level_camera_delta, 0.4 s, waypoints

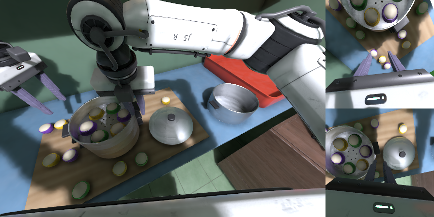R -86 289 233, -1 98 19, 100 0 7, 25. L -414 308 280, 1 100 -1, -10 0 -99, 62. Base. Head -4 50. Camera 490, 0 77 64, 100 0 0

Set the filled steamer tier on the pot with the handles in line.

R478494498502511500500 L432560502501500501500 B500500500
